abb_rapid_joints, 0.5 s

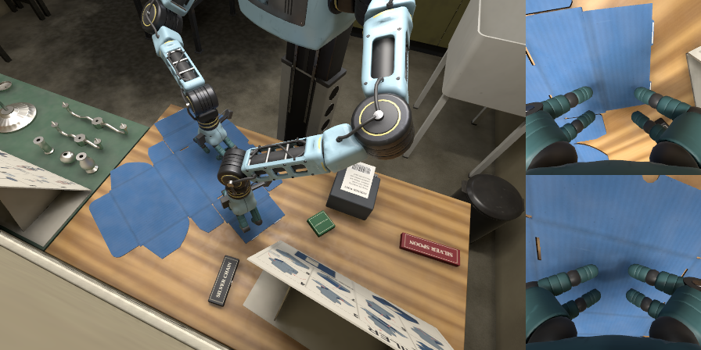R joints 42 23 -84 97 46 -78 -21, 347 -15 23, -1 8 -100, -10 99 8, 32, tips 19 -24 109, 19 24 109, -19 24 109, -19 -24 109. L joints 68 42 -105 91 69 -63 -50, 447 202 33, 1 4 -100, 30 95 4, 48, tips 19 32 116, 19 -32 116, -19 -32 116, -19 32 116. Torso joints 788. Base. Camera 662 478 776, -40 -37 -84, -69 73 0
T_ROB_R: MoveAbsJ [41.7,23.0,-83.5,97.2,45.9,-78.0,-21.4], vmax, fine, tool0;
T_ROB_R: g_MoveTo 32.3;
T_ROB_R: Set_thumb [18.7,-24.4,109.1];
T_ROB_R: Set_index [18.6,24.2,109.3];
T_ROB_R: Set_middle [-18.6,23.8,109.3];
T_ROB_R: Set_ring [-18.6,-24.1,109.3];
T_ROB_L: MoveAbsJ [67.9,41.6,-104.7,91.1,68.6,-63.4,-50.0], vmax, fine, tool0;
T_ROB_L: g_MoveTo 48.1;
T_ROB_L: Set_thumb [18.6,32.1,115.6];
T_ROB_L: Set_index [18.6,-32.2,116.1];
T_ROB_L: Set_middle [-18.6,-32.0,115.9];
T_ROB_L: Set_ring [-18.6,32.3,115.8];
Set_torso [788.4];
Set_base [0.0,0.0,0.0];

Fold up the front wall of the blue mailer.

T_ROB_R: MoveAbsJ [41.6,23.0,-83.5,97.2,45.9,-78.0,-21.3], vmax, fine, tool0;
T_ROB_R: g_MoveTo 32.9;
T_ROB_R: Set_thumb [18.7,-24.4,109.0];
T_ROB_R: Set_index [18.6,24.8,109.7];
T_ROB_R: Set_middle [-18.6,24.1,109.5];
T_ROB_R: Set_ring [-18.6,-25.1,109.7];
T_ROB_L: MoveAbsJ [63.2,34.7,-101.1,71.4,76.3,-59.8,-56.8], vmax, fine, tool0;
T_ROB_L: g_MoveTo 48.6;
T_ROB_L: Set_thumb [18.6,32.5,115.9];
T_ROB_L: Set_index [18.6,-32.4,116.1];
T_ROB_L: Set_middle [-18.6,-32.5,116.1];
T_ROB_L: Set_ring [-18.6,31.7,116.1];
Set_base [0.2,0.1,0.0];
